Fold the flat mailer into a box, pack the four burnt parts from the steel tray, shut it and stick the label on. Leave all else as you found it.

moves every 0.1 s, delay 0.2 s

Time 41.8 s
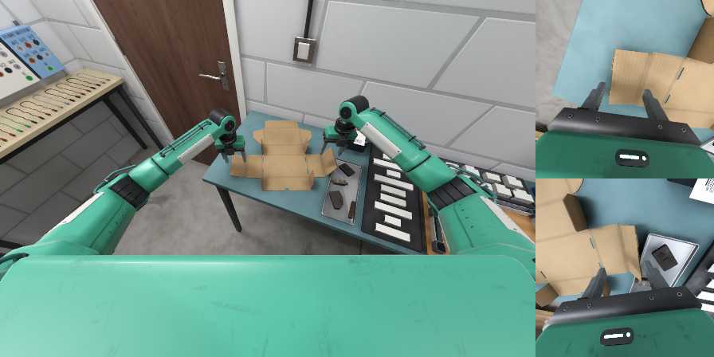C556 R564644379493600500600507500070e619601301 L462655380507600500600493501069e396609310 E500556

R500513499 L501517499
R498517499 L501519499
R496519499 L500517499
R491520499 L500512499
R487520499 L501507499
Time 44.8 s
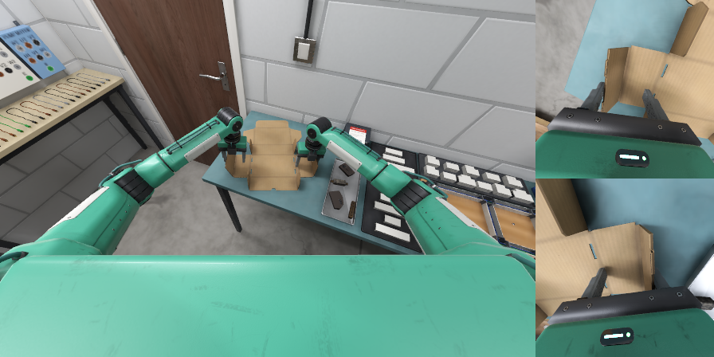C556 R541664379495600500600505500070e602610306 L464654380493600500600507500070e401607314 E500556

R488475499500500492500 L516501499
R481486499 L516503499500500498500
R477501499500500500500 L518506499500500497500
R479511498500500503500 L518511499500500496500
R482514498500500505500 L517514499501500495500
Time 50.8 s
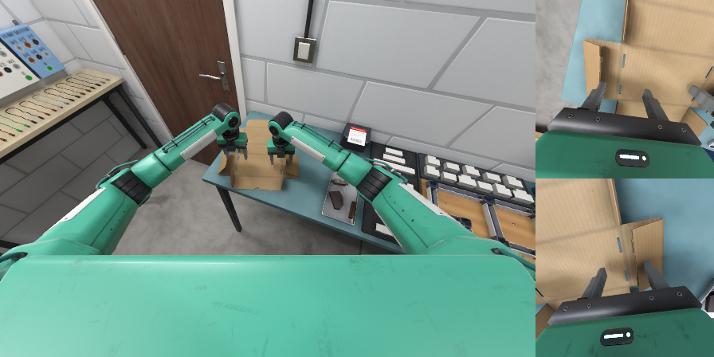C556 R513656379507600500600493496071e579608317 L465646379500600506598501481079e397605313 E500556

R500471510499468501500 L524484458513533513500
R500477517499464501500e499474515 L527487457513534513500
R500485524499462501500 L533490461513534512500
R501491528499461501500 L538493467513533512500
R500495529499461501500 L544497475513533513500
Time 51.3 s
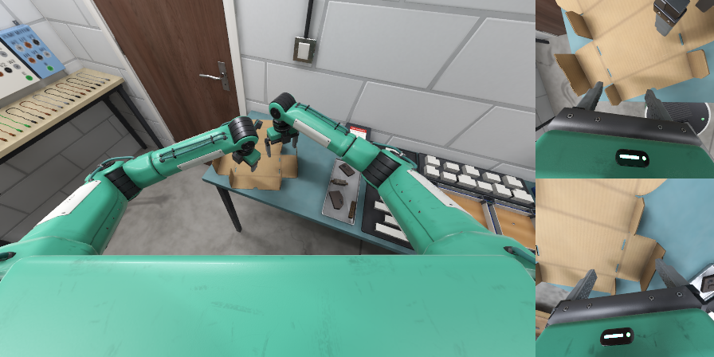C556 R513643386505600501585495552110e580597324 L479637359490593535566532433078e396601316 E500556

R500498529499462502500 L548499482513533513500e532488519
R500509523499462502500 L551500486513534512500
R501519516499462501500 L549503488513532511500
R500524507500467501500 L543514492509522508500
R500523501500474501500 L534525497505511504500
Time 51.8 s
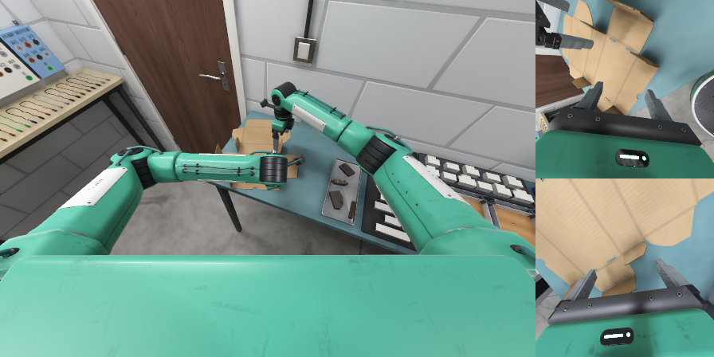C556 R513648400501600500523500597110e572590328 L506638348501578563503563422078e413595324 E500556

R500520498500485500500 L519531501501505501500
R500515498 L506528504500502500500
R499508499 L499517503e500504498
hold
hold
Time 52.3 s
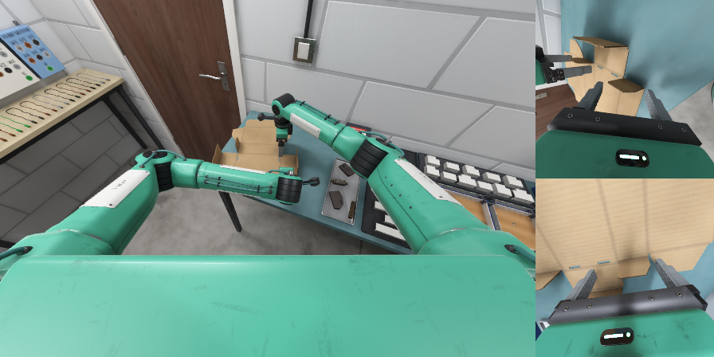C556 R513656401500600500505500600110e570593327 L514650349503577564496564424078e420600324 E500556

hold
hold
R499512499 L498501504
R498525499 L496504508
R497526498 L496504509
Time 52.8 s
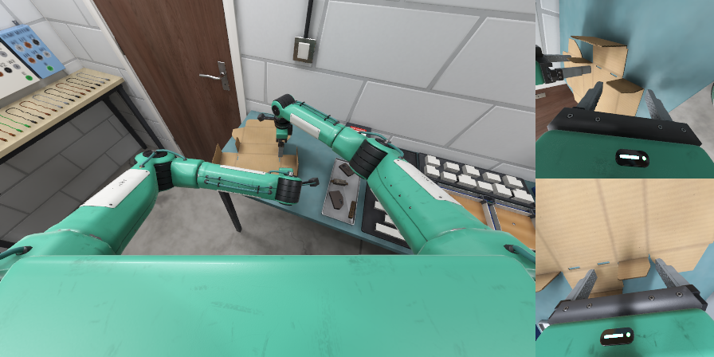C556 R512658401500600501505499600110e569594327 L513651350503577564496564423078e420600324 E500556

R498518498 L497503507
R499508498 L498500507
L499496508
L500490511
L501484513
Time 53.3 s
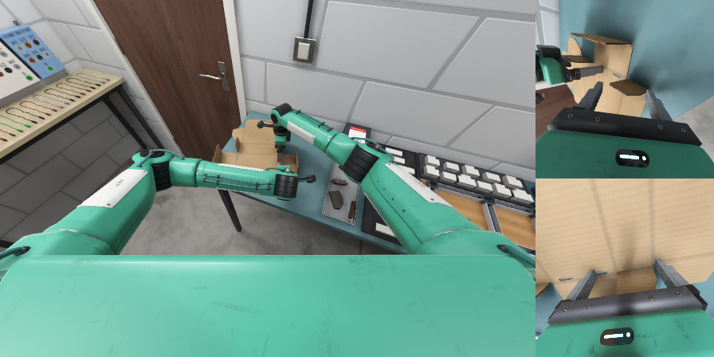C556 R512666401500600500505500600110e566596326 L512652355503577564496564424078e419599325 E500556

L501483518
L501485518
R500504498501501500500 L499497499
L496508479501501499500e495506496
R500504498 L485514475501504496500e475507491
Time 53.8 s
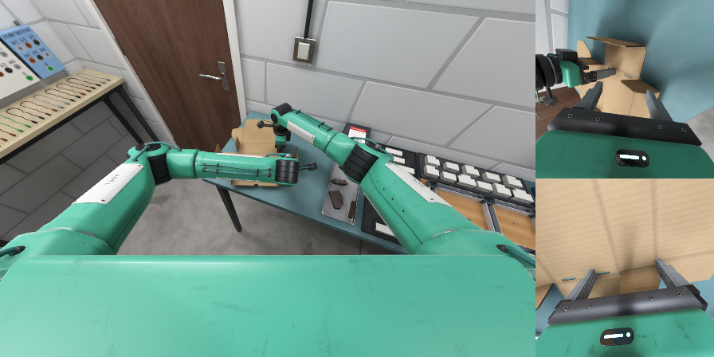C556 R512666401500600500505500600110e566596326 L512646359503577564496564423078e418595326 E500556

L472514483501507492506
L463516493500508489500
L462518500499509489506
L472513506499509490500
L485507509500508491500
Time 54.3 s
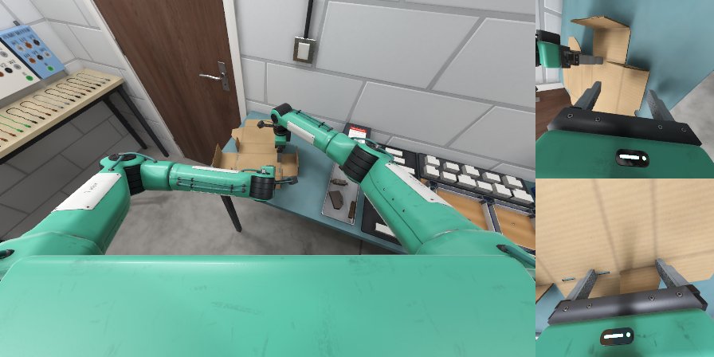C556 R512666401500600500505500600110e566596326 L498654353522575562496564424090e395598317 E500556

L494503508500508490500
L498502505499508490481
L500502504500505494500
L500504504500502498465
L501503504
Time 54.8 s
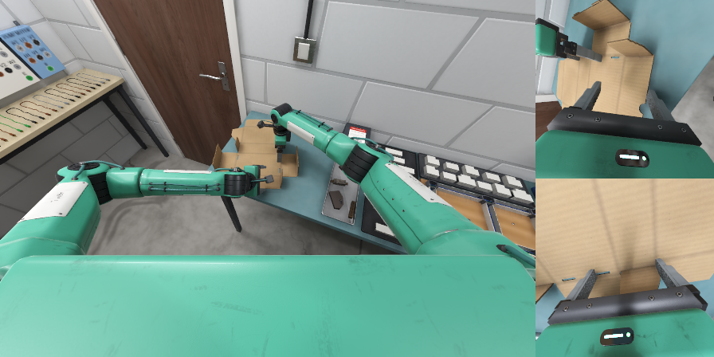C556 R512666401500600500505500600110e566596326 L494657357542571557496564423062e382596310 E500556

L501503502
L501501500
hold
L501499499500500500478
hold
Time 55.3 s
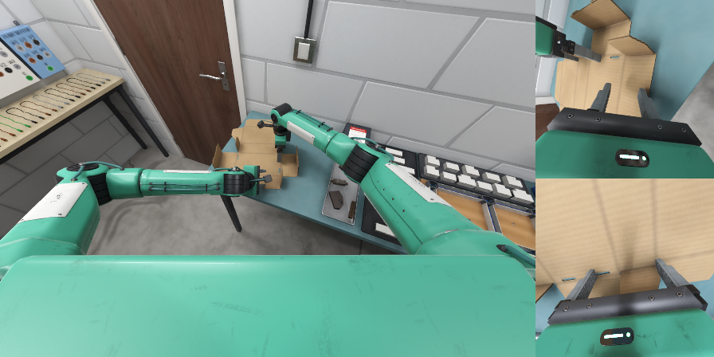C556 R512666401500600500505500600110e566596326 L494658358542571557496564423050e382597310 E500556

hold
hold
L500500500500500500472
hold
L500499499
hold
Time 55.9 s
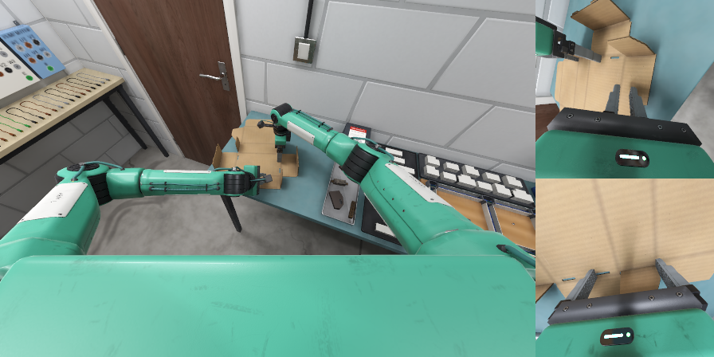C556 R512666401500600500505500600110e566596326 L494658358543571557496564423000e382597310 E500556

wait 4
L501500500
hold
hold
hold
R500504498501500500494 L504491495501495506540e513497511
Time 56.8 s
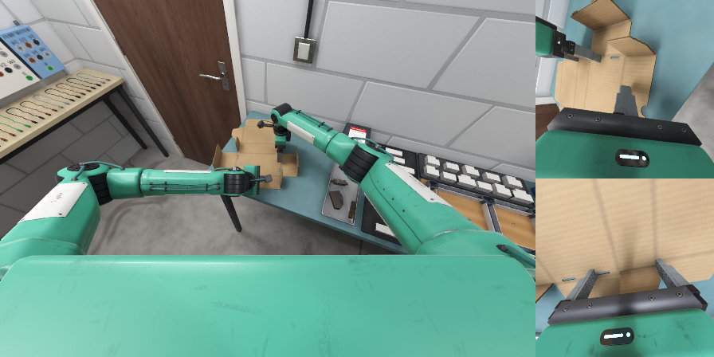C556 R512666401500600500505500600110e566596326 L494658358543571557496564423000e383597310 E500556

L509483489501489511540
L516481486501487513540
L521486485500488514540
R501505498 L529492489500489513530
R501506498 L534498495501491511500
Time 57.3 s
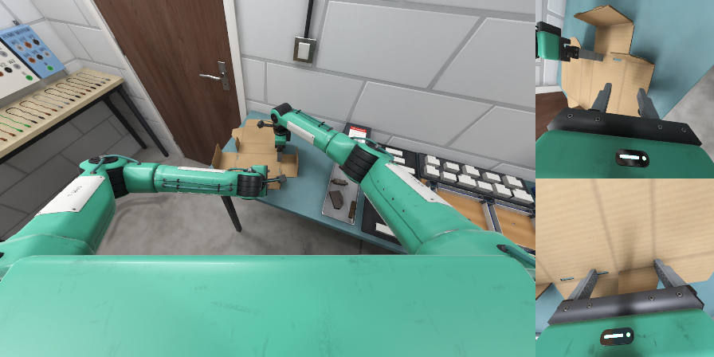C556 R512666401500600500505500600105e566596326 L501651353516576563497564423078e398597319 E500556

L529502503501494508500
L520504509500496505500
L509503513500498503500e517497505
L503500514e506494504
L500493514e500492504
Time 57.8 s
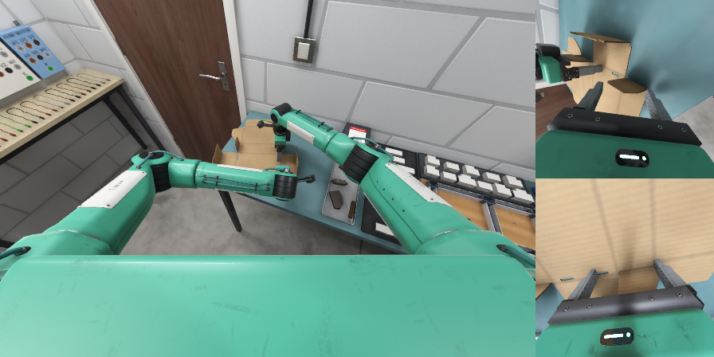C556 R511666401500600500505500600105e565596327 L512653355502577564497564423078e419600324 E500556

L499487516
L499486519
L499487521
L499490522
L499493520
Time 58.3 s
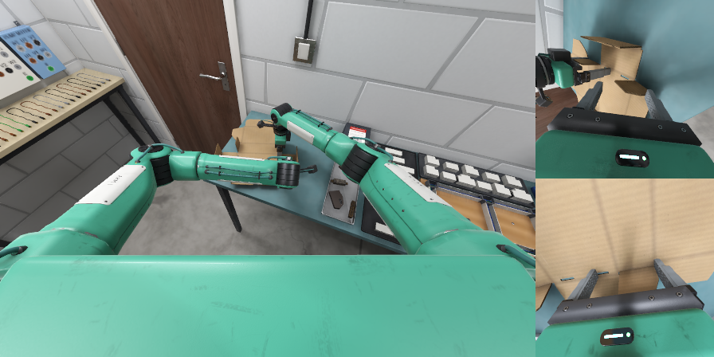C556 R512666402500600500505500600105e565596327 L513646362502578563496563422079e420595327 E500556

L498499503
L497506484
L495510474502501498500
L493510474501502497500
L494507483501502498500
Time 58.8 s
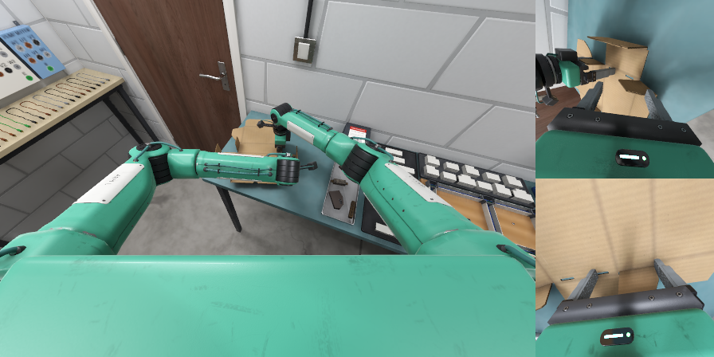C556 R511666401500600500505500600105e565596326 L512646359503577564497564423078e418596326 E500556

hold
L500500498
Le500497501
hold
hold
